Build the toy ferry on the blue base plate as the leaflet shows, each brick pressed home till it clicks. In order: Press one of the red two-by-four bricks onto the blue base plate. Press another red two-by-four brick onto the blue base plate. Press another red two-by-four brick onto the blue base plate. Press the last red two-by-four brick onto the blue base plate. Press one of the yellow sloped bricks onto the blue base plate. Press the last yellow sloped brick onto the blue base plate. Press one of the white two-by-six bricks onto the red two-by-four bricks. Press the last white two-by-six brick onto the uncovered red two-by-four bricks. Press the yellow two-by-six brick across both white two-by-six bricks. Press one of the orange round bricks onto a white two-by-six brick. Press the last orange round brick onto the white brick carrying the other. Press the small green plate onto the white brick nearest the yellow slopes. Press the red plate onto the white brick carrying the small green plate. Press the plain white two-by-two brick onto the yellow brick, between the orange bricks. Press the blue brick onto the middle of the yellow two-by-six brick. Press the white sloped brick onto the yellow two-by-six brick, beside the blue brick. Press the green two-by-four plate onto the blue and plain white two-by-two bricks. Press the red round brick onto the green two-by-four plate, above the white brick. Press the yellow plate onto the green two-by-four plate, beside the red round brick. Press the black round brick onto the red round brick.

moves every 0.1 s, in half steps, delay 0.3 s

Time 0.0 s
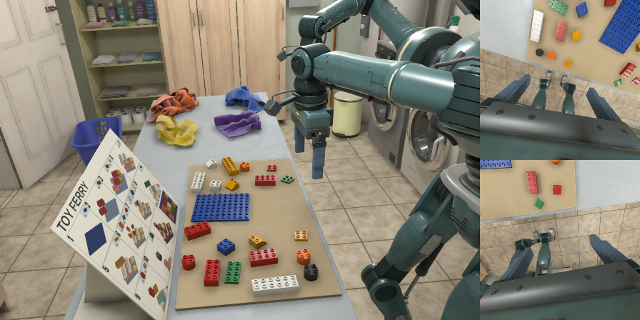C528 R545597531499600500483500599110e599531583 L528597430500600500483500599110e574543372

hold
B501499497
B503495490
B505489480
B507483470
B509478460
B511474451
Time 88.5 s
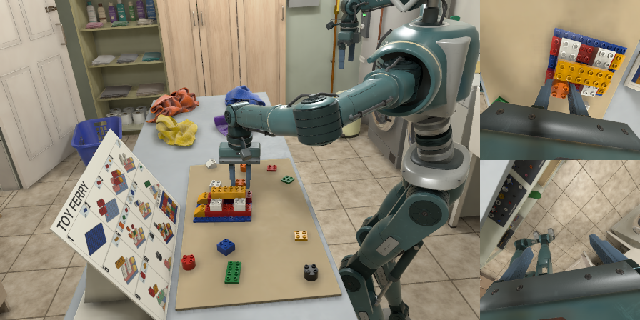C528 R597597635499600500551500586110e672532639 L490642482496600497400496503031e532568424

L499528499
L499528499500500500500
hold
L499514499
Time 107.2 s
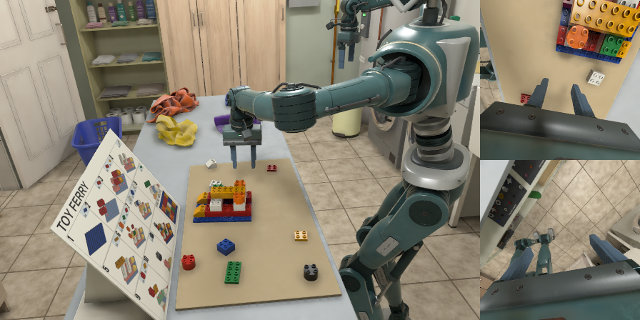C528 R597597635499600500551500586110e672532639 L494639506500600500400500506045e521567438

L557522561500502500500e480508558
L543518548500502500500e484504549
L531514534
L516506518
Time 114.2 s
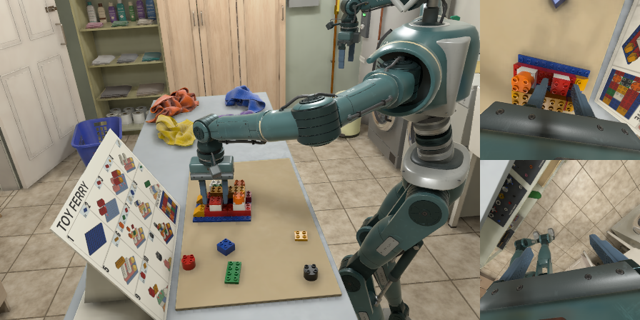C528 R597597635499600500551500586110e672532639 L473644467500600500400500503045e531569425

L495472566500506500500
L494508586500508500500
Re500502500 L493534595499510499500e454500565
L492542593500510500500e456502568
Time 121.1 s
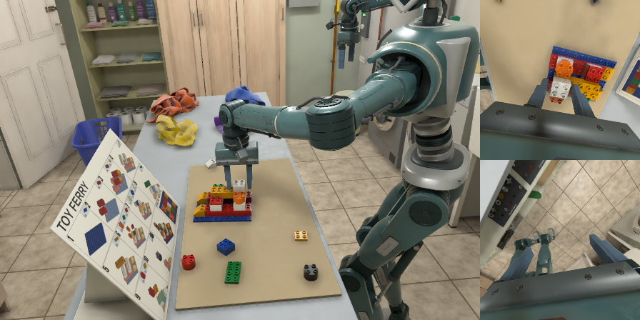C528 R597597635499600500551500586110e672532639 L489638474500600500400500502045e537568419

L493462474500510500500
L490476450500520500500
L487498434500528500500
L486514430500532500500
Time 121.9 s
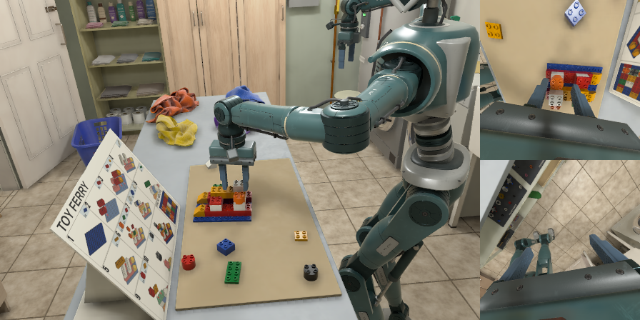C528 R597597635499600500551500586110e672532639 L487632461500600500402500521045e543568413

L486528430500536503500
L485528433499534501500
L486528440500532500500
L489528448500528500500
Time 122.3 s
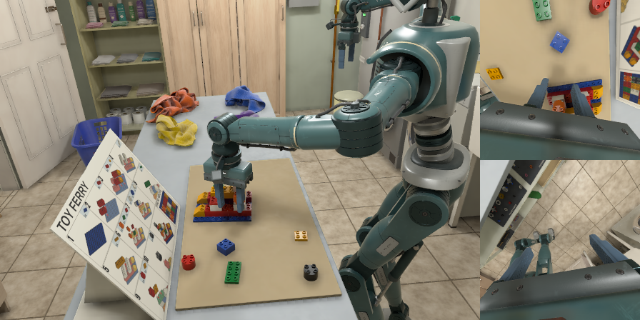C528 R597597635499600500551500586110e672532639 L484637447500600500411500545045e548569410

L492528461500520500500
L494524476499512501500
L496514490499506501500
hold
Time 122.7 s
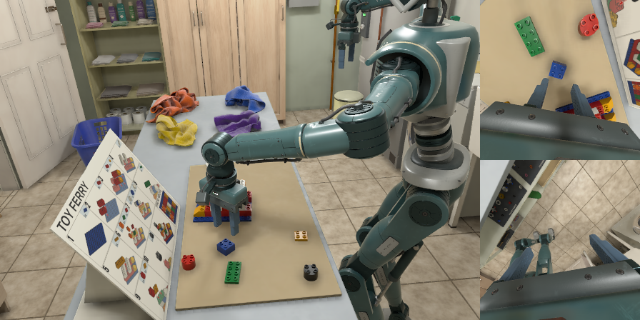C528 R597597635499600500551500586110e672532639 L482643434500600500424500565045e549569409

hold
hold
L500510500500502500500
L500520497
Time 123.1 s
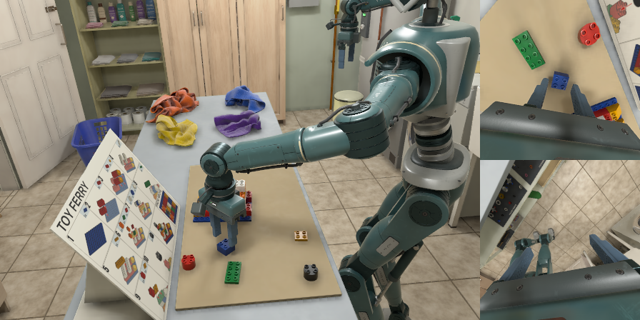C528 R597597635499600500551500586110e672532639 L481646431500600500428500569045e549569410

L501528499
L500528500
L500522500
L500512500
L500506500
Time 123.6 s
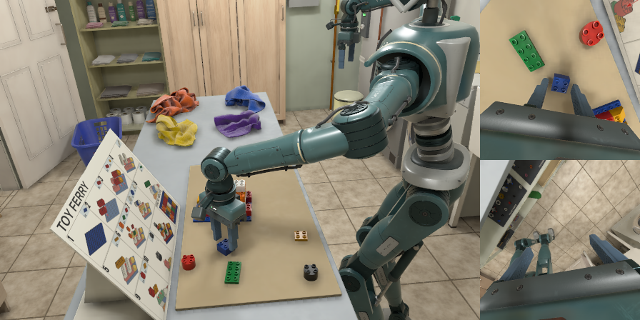C528 R597597635499600500551500586110e672532639 L481650430500600500428500570045e548569410

L500502500
hold
L499500501500500500476
hold
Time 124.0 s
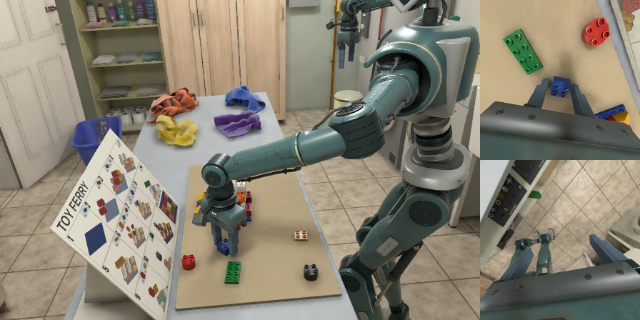C528 R597597635499600500551500586110e672532639 L481653430500600500428500570045e547569411

L500500500
hold
L500496500
L501478504500502500500
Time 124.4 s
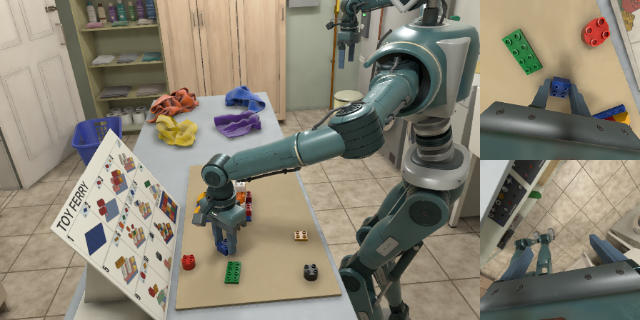C528 R597597635499600500551500586110e672532639 L481653430500600500428500570036e547569411

L501458513500504500500
L500450527500516500500
L500452543500528500500
L501456555500536500500
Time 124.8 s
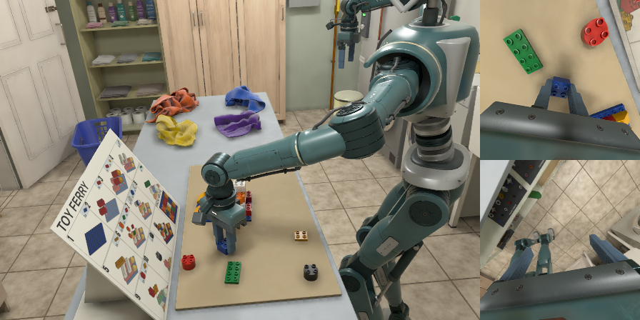C528 R597597635499600500551500586110e672532639 L481653430500600500428500570031e548569411

L501460564500538500500
L500464567500538500500
L500466567500536500500
L502464568500538500500
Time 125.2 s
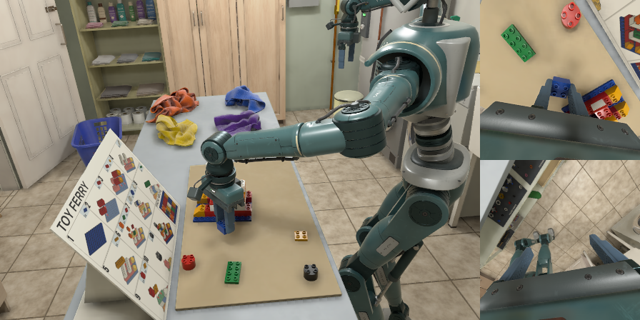C528 R597597635499600500551500586110e672532639 L481643437500600500439500579031e548569410

L502464568500538500500
L500466567500538500500
L500468567501536499500
L500474567501534499500
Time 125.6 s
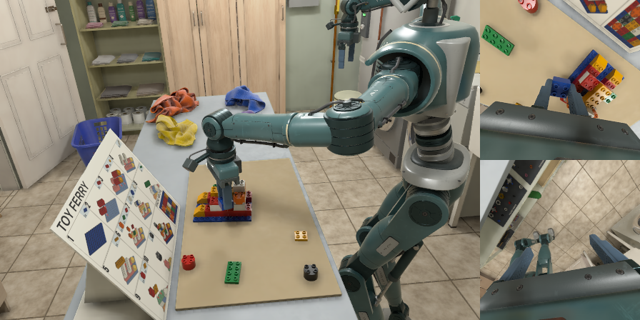C528 R597597635499600500551500586110e672532639 L481634453500600500466500594031e543568413

L501484561500532500500
L500502545500522500500
L500518530500510500500
L502518514
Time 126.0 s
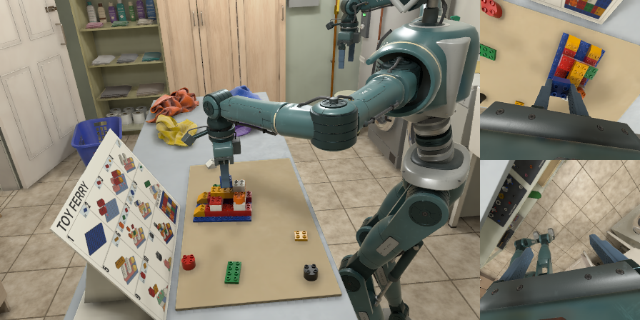C528 R597597635499600500551500586110e672532639 L481627467500600500492500600031e537568418

hold
hold
hold
L497520500503500497500
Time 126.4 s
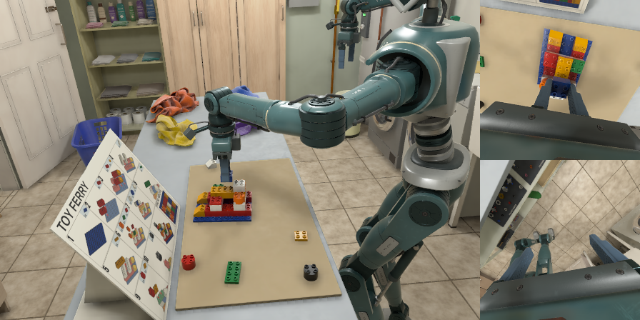C528 R597597635499600500551500586110e672532639 L481629474500600500503500600031e533569422

L496538501505500493500e491500508
L497540500505500493500
L499526501
L504514502
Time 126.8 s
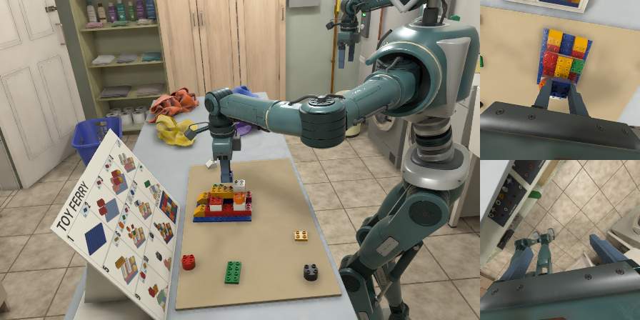C528 R597597635499600500551500586110e672532639 L481629474500600500503500600031e533569422

L507506505499500501500
L507504505496500504500
L503508503494500505500
L501518501
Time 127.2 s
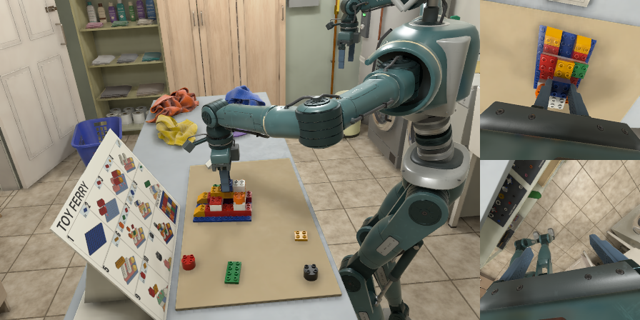C528 R597597635499600500551500586110e672532639 L481636475504600503503497600031e532569423

L500528500499500501500
L500530500
hold
L500514500
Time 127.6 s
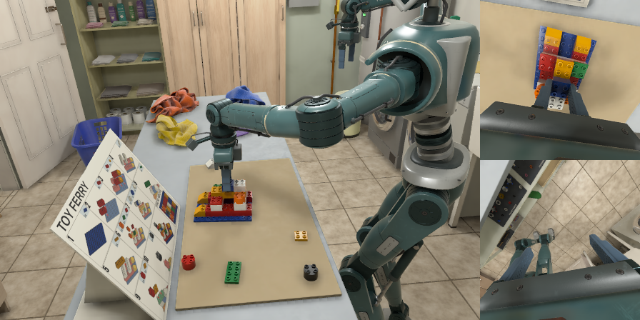C528 R598597635499600500551500586110e672532639 L481637475500600499503501600031e532569423

L500502500
L500500500
hold
hold
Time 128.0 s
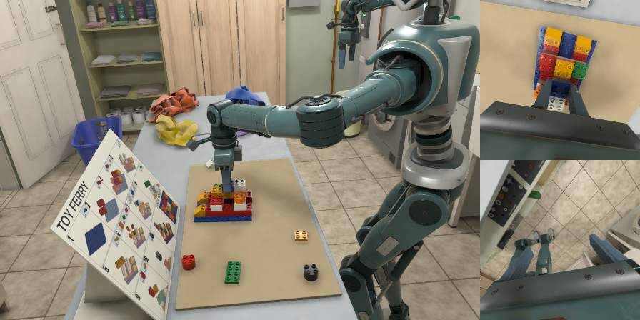C528 R598597635499600500551500586110e672532639 L481638475499600499503501600031e532569423

hold
L501500501500500497514
hold
L500500500500500500500
hold
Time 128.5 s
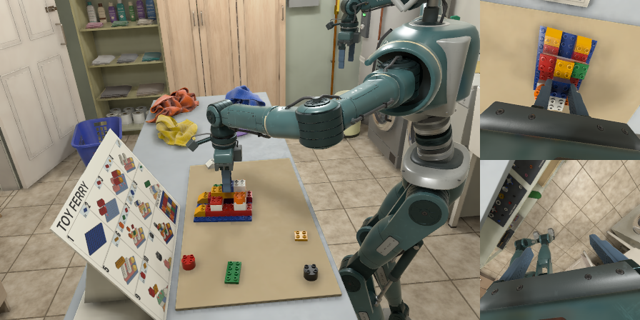C528 R597597635499600500551500586110e672532639 L481638475500600499503501600031e532570423

L500496500
L500476500
L498456504
L493450531500496500500
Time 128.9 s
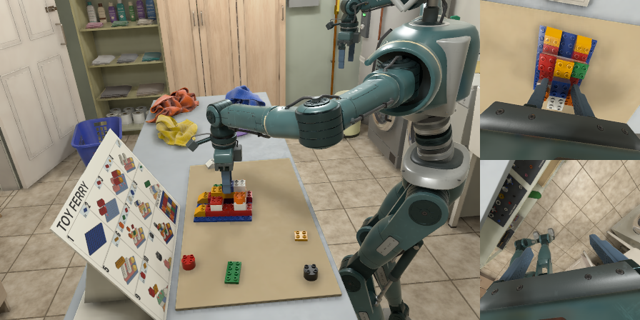C528 R597597635499600500551500586110e672532639 L481638475500600499503501600045e532570423

L484460560500490500500
L477488585499486499500e448494562
L473516596500482500500e445498576
L472532600500480500500
